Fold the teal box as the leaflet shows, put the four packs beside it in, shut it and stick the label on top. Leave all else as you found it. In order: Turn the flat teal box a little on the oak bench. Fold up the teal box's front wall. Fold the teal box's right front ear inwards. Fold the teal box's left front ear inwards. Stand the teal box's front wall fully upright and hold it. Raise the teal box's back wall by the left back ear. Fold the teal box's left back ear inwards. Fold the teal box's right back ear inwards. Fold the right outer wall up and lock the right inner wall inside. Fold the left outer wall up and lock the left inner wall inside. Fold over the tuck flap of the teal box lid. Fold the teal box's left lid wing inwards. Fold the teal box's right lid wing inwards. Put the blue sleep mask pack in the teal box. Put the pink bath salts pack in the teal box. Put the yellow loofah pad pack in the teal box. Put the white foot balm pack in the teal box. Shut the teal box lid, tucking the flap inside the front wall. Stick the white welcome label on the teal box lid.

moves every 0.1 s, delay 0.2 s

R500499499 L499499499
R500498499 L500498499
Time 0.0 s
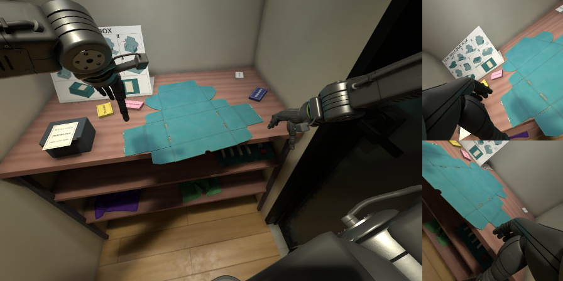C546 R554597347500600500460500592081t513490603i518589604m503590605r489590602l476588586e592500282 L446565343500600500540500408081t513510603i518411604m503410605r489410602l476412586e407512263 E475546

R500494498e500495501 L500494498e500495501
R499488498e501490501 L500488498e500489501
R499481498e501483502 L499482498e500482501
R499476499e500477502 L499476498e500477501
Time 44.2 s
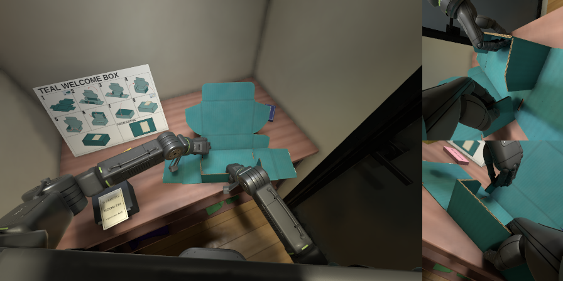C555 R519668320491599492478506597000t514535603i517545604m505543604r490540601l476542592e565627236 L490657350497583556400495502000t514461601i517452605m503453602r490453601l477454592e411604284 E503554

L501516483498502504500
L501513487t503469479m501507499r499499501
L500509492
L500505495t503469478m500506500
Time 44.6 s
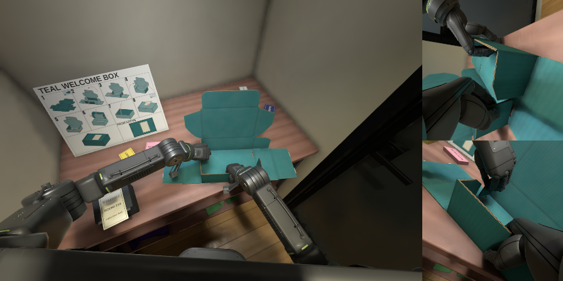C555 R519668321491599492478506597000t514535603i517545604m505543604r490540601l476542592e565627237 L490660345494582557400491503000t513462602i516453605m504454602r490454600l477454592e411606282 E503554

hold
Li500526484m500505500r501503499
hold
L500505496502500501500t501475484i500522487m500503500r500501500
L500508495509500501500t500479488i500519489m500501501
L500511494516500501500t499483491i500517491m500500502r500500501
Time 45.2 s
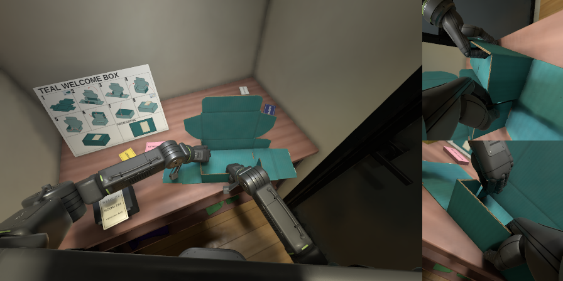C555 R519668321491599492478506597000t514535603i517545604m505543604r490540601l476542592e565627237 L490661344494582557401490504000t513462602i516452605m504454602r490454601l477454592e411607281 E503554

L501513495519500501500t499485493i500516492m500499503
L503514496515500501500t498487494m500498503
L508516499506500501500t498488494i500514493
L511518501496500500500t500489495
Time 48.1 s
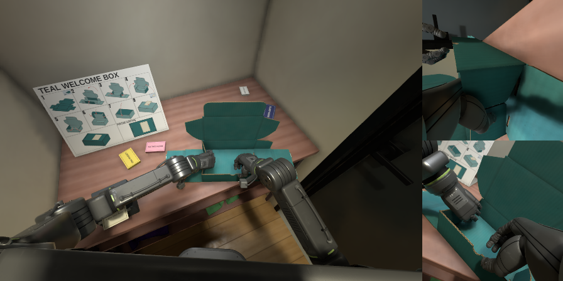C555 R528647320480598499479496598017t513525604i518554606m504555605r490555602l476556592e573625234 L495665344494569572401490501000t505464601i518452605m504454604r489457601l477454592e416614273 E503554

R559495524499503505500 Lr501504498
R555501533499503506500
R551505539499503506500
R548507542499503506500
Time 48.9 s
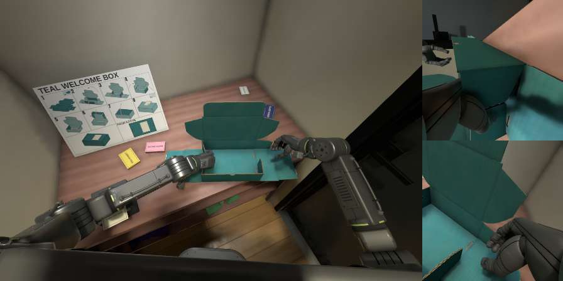C555 R563646339467594498485496599017t513525604i518554606m504555605r490555602l477557592e592616244 L495665343494569572401489501000t505464601i518452605m504454604r490458601l477454592e415614273 E503554

R507529549500503505500
R499523534
R497512517
R498504505
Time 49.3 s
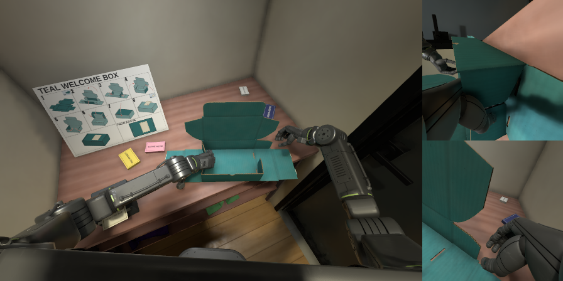C555 R572655357459591499489496599017t513525604i518554606m504555605r490555602l477557592e589613259 L495665343494569572401489501000t505464601i517452605m504455604r490458601l477454592e415614273 E503554

hold
hold
hold
hold
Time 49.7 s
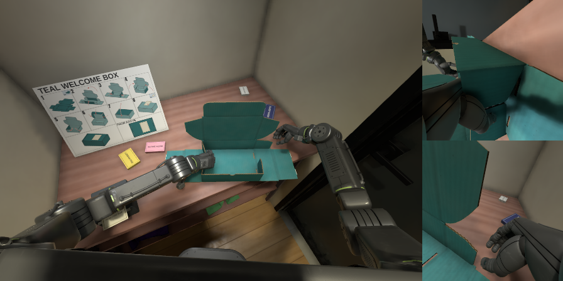C555 R572657360459591499490496599017t513525604i518554606m504555605r490555602l477557592e586612264 L495665343494569572401489501000t505464601i517452605m504455604r490458601l477454592e415614273 E503554

hold
R499501500
hold
hold
Lm500510494r500504498
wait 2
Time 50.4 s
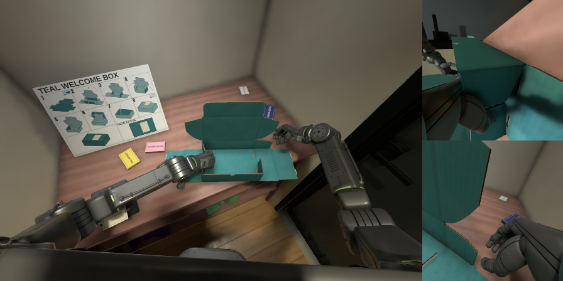C555 R572657360459591499490496599017t513525604i518554606m504555605r490555602l477557592e586612264 L495665343494569572401489501000t505464601i517452605m504455603r490458601l477454592e415614273 E503554

R489504495500502500500
R479509492500503500500t500502500i500496499m499498500r500497500l500498500
R470512493t500504500i500494499m499496500r500494500l500495500
R470511496i500495500m500495500
R478507499t500504500i500496500m500495500r500494500l500495500
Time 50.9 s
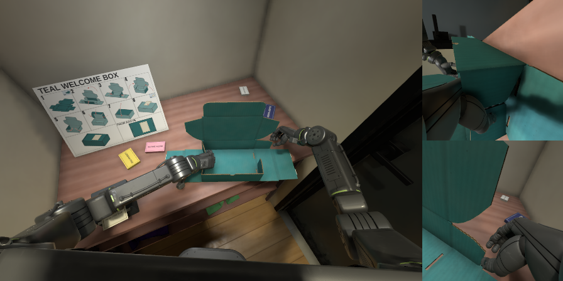C555 R567659359459591500492496600015t513525604i518552605m503554605r490554602l477556592e585613263 L495665343494569572401489501000t505464601i517452605m503455603r490458601l477454592e415614273 E503554

R489504499t499504500i500496500m500495500r500494500l500495500
R496501499i500495500m500495500r500494500l500495500
R499500499500501500500t500504500i500495500m500495500r500495500l500495500
R500500497498505499500t500504500i500496500m500495500l500495500
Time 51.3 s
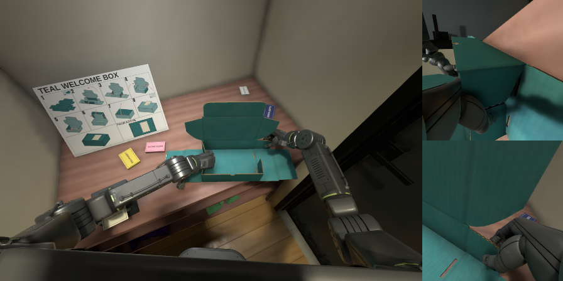C555 R561661358459591500492496600004t513530604i518547605m503547605r490546603l477549592e582616262 L495665343494569572401489501000t504464601i517452605m503455603r490458601l477454592e416614273 E503554

R499500495496509498500t500501500i500498500m500500499r500496499l500495500
R499500493495511498500t501506498i499497498m500500499l500496500
R499500493495513497500t501511496i499494497m500499499r500498500
R498501492494516497500t501512495m500498499r500498499
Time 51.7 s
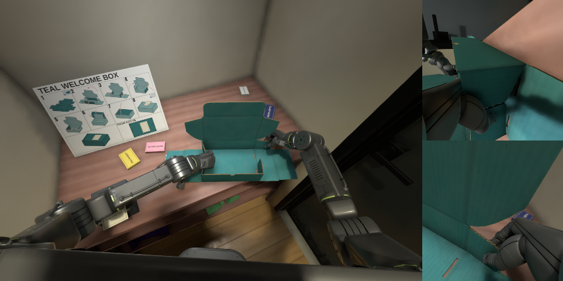C555 R560661358460592500499499600001t512531605i518545606m503544605r489541602l477543592e581616260 L495665343494569572401489501000t504464601i517452605m503455603r490458601l477454592e415614273 E503554

R497500490492519496500t501512496i499492497m500497499l500499500
R496500489492520496500t501511496r501496498l500499500
R495500490492520496500r501497499
R494500491493520496500i500492497
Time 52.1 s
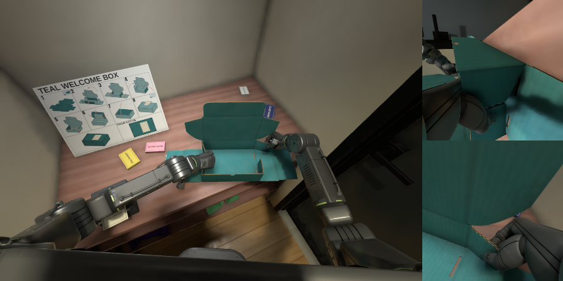C555 R560661355463593501515505599000t513533604i517545605m503544605r489542603l477541592e578619257 L495665343494569572401489501000t504464601i517452605m503455603r490458601l477454592e415614273 E503554

R494500491493518496500 Lt512467480m501510494r501505498
R495500494495513497500
hold
Lt512467479m499509495
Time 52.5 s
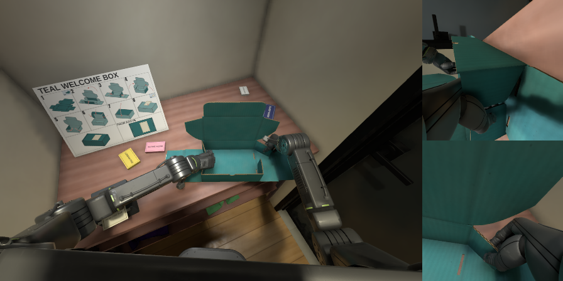C555 R559661352468595500538513592000t513533604i517545606m503544605r489541603l477541592e572622255 L495665343494569572401489501000t504465601i517452605m504455603r490458601l477454592e415614273 E503554

hold
hold
R501497498501498498500t500506498i500496498m500499499r500499499 L499502501503500501500
R503495496501496497500t501500500i500499500m500499500r500501500 L499501502507500501500
R501495492502492495500t500499500i500501500m500501500l500501500
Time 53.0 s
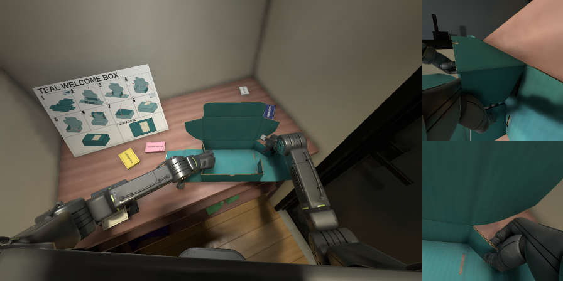C555 R558661351469595500544514589000t513533604i518545606m503544605r489541603l477541592e570622255 L495665343494569572401489501000t504465601i518452605m505455603r490458601l477454592e415614273 E503554

R497496488503488493500 L500501502
R491498485505485491500t500499500i500500499m500501500r500501500l500502500
R487499484507483490500t500501500i500498499l500501500
R485499485507484490500t500495500i500504499m500507500r500507500l500505500
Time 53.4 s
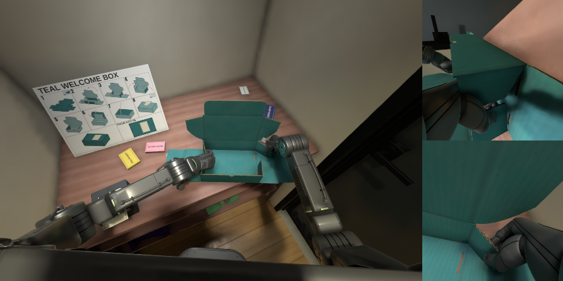C555 R559660349474597500538510592002t513531604i518548606m503545605r489542603l477541592e573622253 L495665344494565575401489501000t505465601i518453605m505455603r490457602l477454592e416615271 E503554

R485499489506486491500t499489500i500509499m500511500r500512500l500516500
R485500491505487493500t497488499i500508498r501509499l500513500
R486500493505488493500t496492500i500502499m501502500r500505500l500507500
R486500493505487493500t496490499i501505499m501504500r500507500l501506500
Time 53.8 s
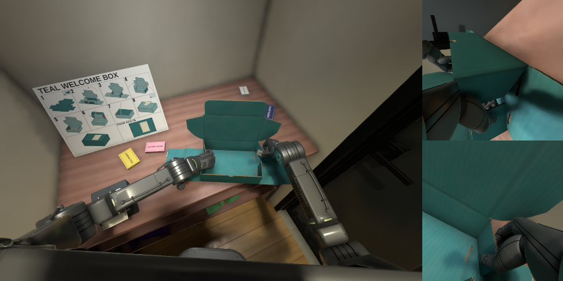C555 R555660345486599504521499598011t516528604i517553606m503551605r489548603l476548592e575623247 L495665344493565575401489501000t504465601i518453604m505455603r490457602l477454592e416615271 E503554

R487499494505486493500t495488500i501507500m500504500r500507500l501506500 L499502500
R488499493504486493500t493488500 L500501499501500500500
R487499494504486494500t492486499i503508500m500505500r500505500l500505500
R480501496505491496500t491485500i504508501 Lr500503498
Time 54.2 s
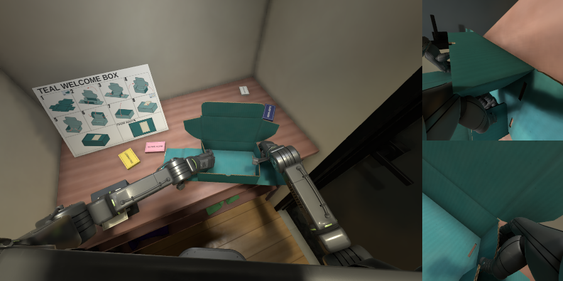C555 R551660342494600508506493600024t517521603i516558604m503557605r490557602l477559592e577623245 L494665344493565576401489501000t505465602i518452605m505455603r490458601l477454592e416615270 E503554

R473502499506495498500t490481500i504510501m500505500r500505500l500505500 L502501500
R467503503507498500500t488479500i505511501 Lt513465476i499522489m499507496r500499500
R465503508507498500500t487475499i507513501m501505500r500505500l500505500
R469503513506498499500t487474499i508515501
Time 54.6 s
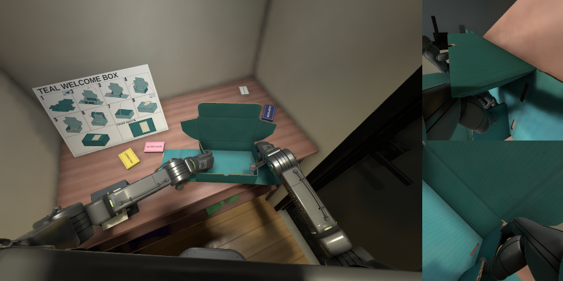C555 R547660342499599513497487599028t518521602i512561603m503562605r490563602l477564592e576623244 L493665344494564576401490501000t506466602i517452605m505456603r490460601l477454592e414615270 E503554

R476502516505497499500t488477498i509515501 Lt511462474i500524487r500502499
R489501513503498498500t502501501i504501501 Lt511465476i500524487
R496501508502499499500t507508503i499497501m500501500
R500500504t508525502i498489500m500496499 Lm501507495r501500500
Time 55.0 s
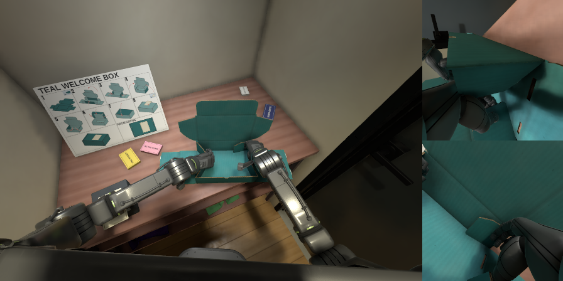C555 R538661346498598519497481598061t505496602i519573605m503566605r490567602l477569592e570625246 L494664345493564577401490500000t508465602i517451606m503456603r490459601l477454592e416616270 E503554

Rt506539495i498480497m500492498
Rt506546485i499474494m501490497
Rt500492501i500506501m500507502 Lm501507496r500502499
Rt499476505m500512503
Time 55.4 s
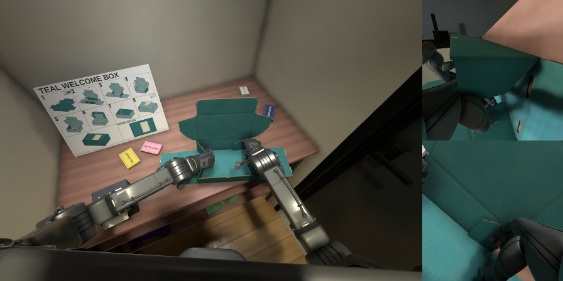C555 R537661349499598521496479598029t512519604i518561605m503561604r490568602l477569592e568625247 L494664345493564576401490499000t508465602i517451605m503456603r491459600l477454592e417615271 E503554

R501498499t498479506i500510503m500507503r500495500l500496500
R504481497499498500500t499489501i500505500m500509501r500500499l500500499
R507464494498496500500t500490500i500508500m500514499r500507500l500507500 Lr500501500
R513454487497492499500t500485500i500514500m500521498r500514500l500512498
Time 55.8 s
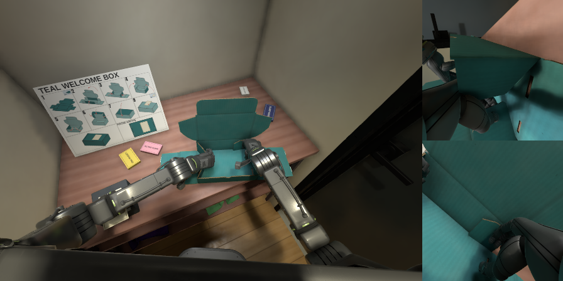C555 R537661348499598521496479598036t513516604i518565606m503565606r490567602l477568592e569625247 L494664345493565576401489499000t508465602i517451605m503456603r490460600l477454592e417615271 E503554

R518456480496490499500t500486500i500513500m500521497r500513500l500511497
R526468470496488499500i500510499m500506499 Lm501508495r500499500
R531482463495487499500i500504500m500497501
R535492458495487499500i500501500m500494501
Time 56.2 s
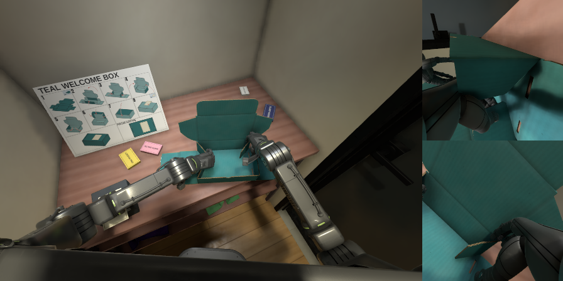C555 R540650345499598519490481598061t513504605i518575606m503582605r490576602l477576591e577623247 L495664345493565576401489499000t509465602i517450605m503455603r490460600l477454592e417615270 E503554

R536496456495487499500m500496501 Lt510466477r500502499
R537498456495488499500
R534498458495488499500
R524498470
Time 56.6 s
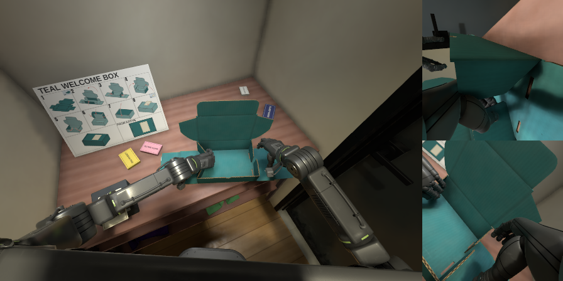C555 R550644333497599514476486596071t512498605i518581606m503582605r490581602l477581590e593616237 L495664344493565576401489500000t509465602i517450605m504455603r490459600l477454592e416615270 E503554

Lr500500501
R504499495499498500500
hold
Lr500497501
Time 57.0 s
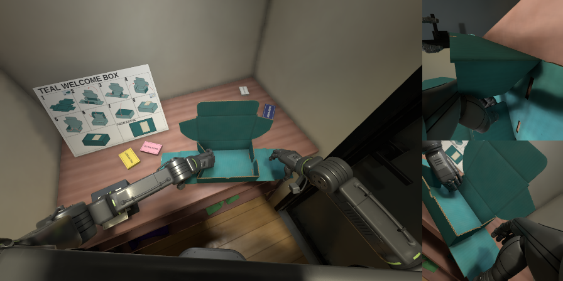C555 R560643320497600509464491593070t512498605i518580606m503581605r490581602l477581590e604607229 L494664345493565576401489500000t509465602i517450605m504455603r490460600l477454592e416615271 E503554

hold
L500505499t508472484i500520491m500507496
L500508499t507478489i500516493m500505497r500500499
L500509501t507482492i501514494m500504497
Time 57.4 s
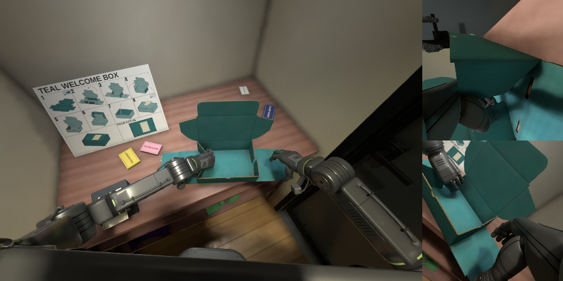C555 R560643319497600508463491593070t512498605i518580606m503581605r490581602l477581590e605606229 L495664344493565576401489500000t509465602i517450605m504455603r490458602l477454592e416615271 E503554

L498510503502501501500t507485494i501512495m500503498
L497510504t505485494i499512495m500501499
L496510506503501500500t505487495i499511496m500501500
L495510507503501500500t505488496i500511496m500501500
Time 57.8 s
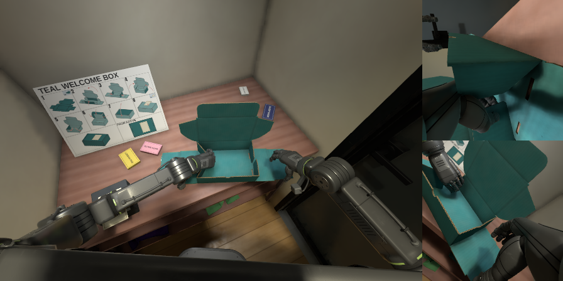C555 R560643320497600508463491593070t512498605i518580606m503581605r490581602l477581590e605606229 L495665345493565576401489500001t510465602i518449606m504455603r490458601l477454592e417616271 E503554

L494510509504501500500t504489497i501511497m500501500r500499501
L494510508t503490497
L493510507i500511497
hold
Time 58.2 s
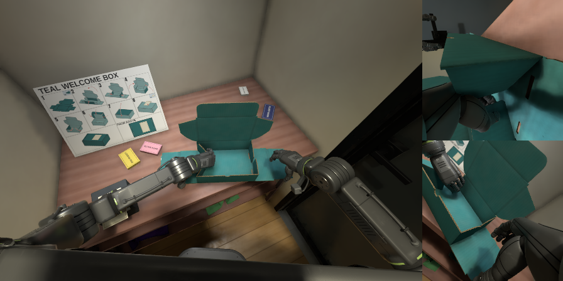C554 R560643320497600508463491593070t512498605i518580606m503581605r490581602l477581590e604606230 L495665347493564577401489500002t512465602i517448606m504454604r490457601l477454592e417616272 E503554

Lt501492497m500501500r500501500
hold
hold
R510516495505499503500 L494509506504501501500t501494498i500511497r500499500
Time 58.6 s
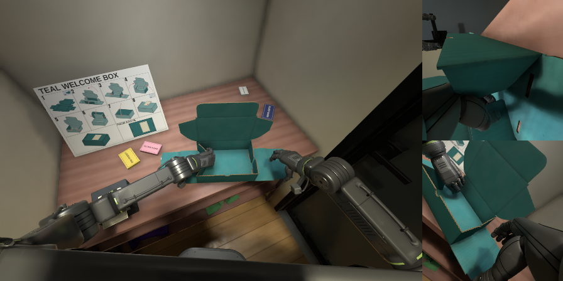C554 R559643320497600508463491593070t512498605i518580606m503581605r490581602l477581590e604606230 L494665347493563577401489500002t513464602i517447606m504453604r490457602l477454592e416615273 E503554

R521531488511498506500 L494508506505501501500t501495498i500510497m500500499
R530542482516497507500 L494507506506500501500
R532545480517497508500 L493506506507500501500t500496499
R532545480518497508500 Li500509498
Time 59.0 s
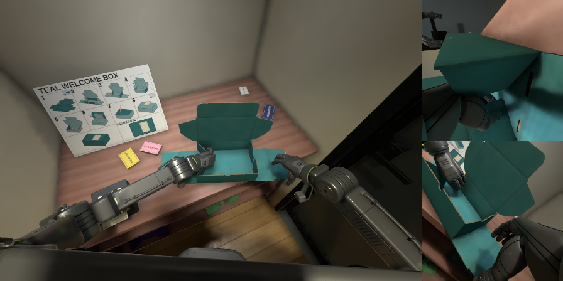C554 R564650317492598516462482591070t512498605i518580606m503581605r490581602l477581589e606604224 L495665347493563578401489500001t514464602i517446606m504453604r490457602l477454592e417616272 E503554

R532545482518498508500 Lt499497499m500500501
R533546484518499507500
R532548485517499507500 L494508504
R522550491516498507500
